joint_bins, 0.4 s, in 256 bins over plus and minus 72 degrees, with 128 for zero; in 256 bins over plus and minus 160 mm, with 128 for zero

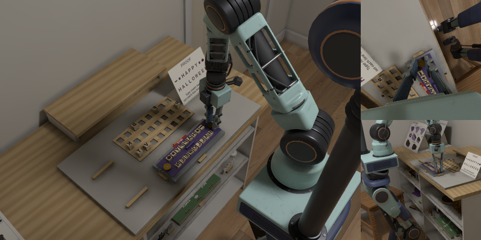R joints -12 35 -33 129 44 27 47, 382 -107 66, 1 0 -100, -97 23 -1, 23. Torso joints 392. Base. Camera -126 626 1095, 44 -49 -76, -76 -65 -2

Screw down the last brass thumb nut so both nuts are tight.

128 128 128 128 128 129 129 70 128 128 128 128
